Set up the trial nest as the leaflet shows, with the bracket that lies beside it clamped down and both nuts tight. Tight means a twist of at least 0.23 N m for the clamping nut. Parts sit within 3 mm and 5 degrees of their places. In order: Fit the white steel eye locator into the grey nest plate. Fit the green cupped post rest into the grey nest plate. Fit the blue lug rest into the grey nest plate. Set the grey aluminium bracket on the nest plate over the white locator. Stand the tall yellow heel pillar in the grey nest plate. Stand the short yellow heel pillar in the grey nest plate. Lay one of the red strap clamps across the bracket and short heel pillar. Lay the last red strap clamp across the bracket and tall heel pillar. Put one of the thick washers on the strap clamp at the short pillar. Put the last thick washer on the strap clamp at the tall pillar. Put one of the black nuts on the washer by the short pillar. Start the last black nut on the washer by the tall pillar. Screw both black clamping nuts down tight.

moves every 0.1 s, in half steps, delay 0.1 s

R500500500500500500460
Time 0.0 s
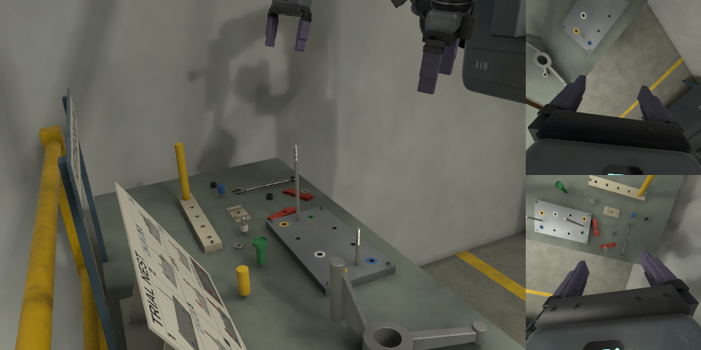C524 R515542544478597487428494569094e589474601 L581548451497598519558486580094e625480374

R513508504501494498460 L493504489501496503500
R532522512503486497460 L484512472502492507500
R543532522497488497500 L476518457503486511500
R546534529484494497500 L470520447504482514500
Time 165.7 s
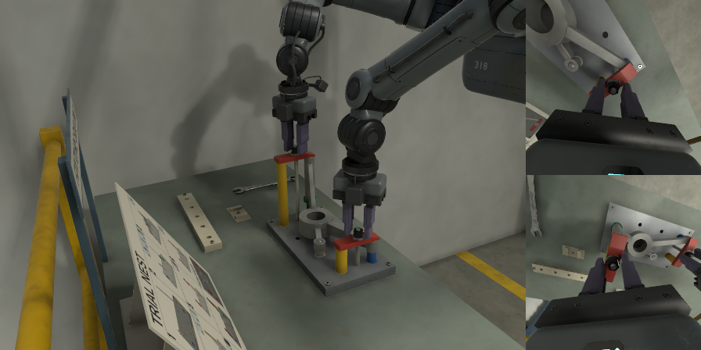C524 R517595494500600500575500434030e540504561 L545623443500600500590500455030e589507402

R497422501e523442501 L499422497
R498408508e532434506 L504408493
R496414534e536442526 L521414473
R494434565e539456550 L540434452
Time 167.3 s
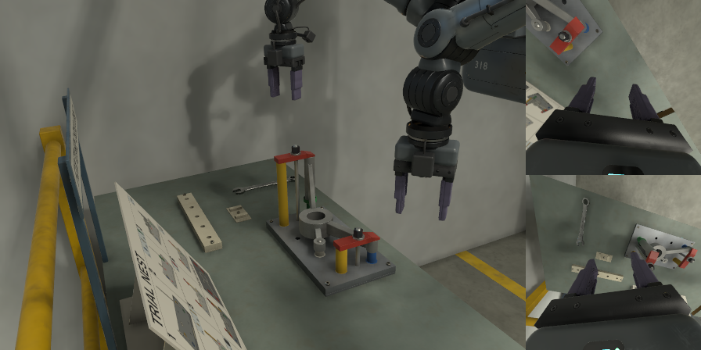C524 R514570528500600500575500434060e558489587 L567598417500600500590500455060e615490374

hold
hold
hold
hold
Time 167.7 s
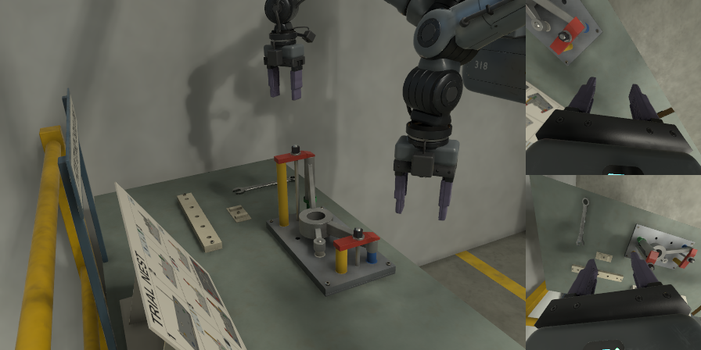C524 R514570528500600500575500434060e558489587 L567598417500600500590500455060e615490374

hold
hold
hold
hold
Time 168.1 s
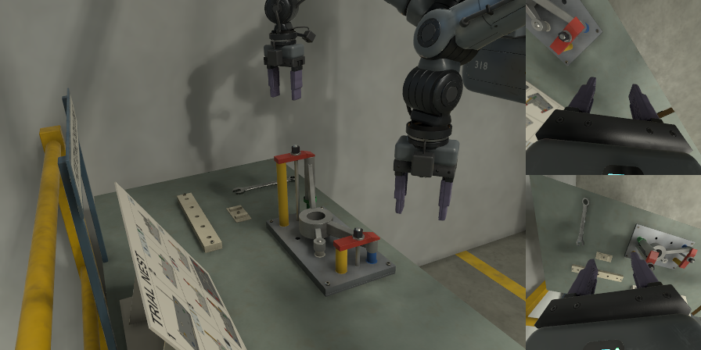C524 R514570528500600500575500434060e558489587 L567598417500600500590500455060e615490374

done
